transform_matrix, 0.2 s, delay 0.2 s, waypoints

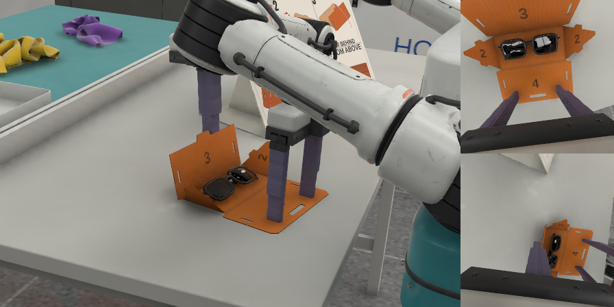R 538 -135 75, -9 0 -100, -99 7 9, 0. L 358 -84 13, 0 0 -100, -7 -100 0, 100. Base. Camera -27 906 515, 42 -83 -37, -88 -47 6
right matrix: -0.069 -0.993 -0.094 0.538 -0.998 0.069 0.003 -0.135 0.003 0.094 -0.996 0.075; gripper: 0.000
left matrix: 0.998 -0.069 0.000 0.358 -0.069 -0.998 0.000 -0.084 0.000 0.000 -1.000 0.013; gripper: 0.100
base: 0.000 0.000 0.000

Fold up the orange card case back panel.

right matrix: -0.068 -0.983 -0.169 0.498 -0.998 0.067 0.012 -0.133 -0.001 0.169 -0.986 0.072
left matrix: 0.998 -0.060 -0.003 0.358 -0.060 -0.998 -0.003 -0.084 -0.003 0.004 -1.000 0.007
base: -0.001 0.000 0.000
